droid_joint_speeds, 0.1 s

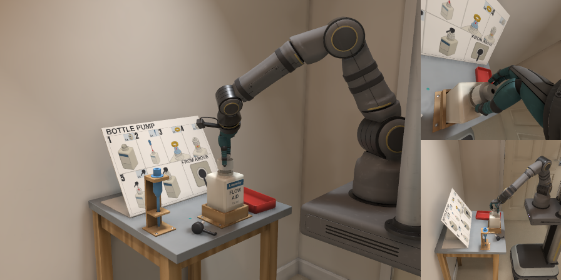R joints -54 21 -24 107 -36 53 103, 463 147 984, 0 1 -100, 66 -75 0, 54, tips 13 6 105, 18 72 105, 3 72 105. Torso joints 571. Base. Camera -284 938 1263, 70 -69 -20, -70 -71 0

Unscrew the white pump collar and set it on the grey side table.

[0.26, 0.74, -0.09, -1.09, 0.89, 1.25, 0.94, 0.33, 0.000, 0.000, 0.000, 0.000, 0.000, 0.000, 0.000, 0.000, 0.000, 0.000, 0.000, 0.000, 0.00]
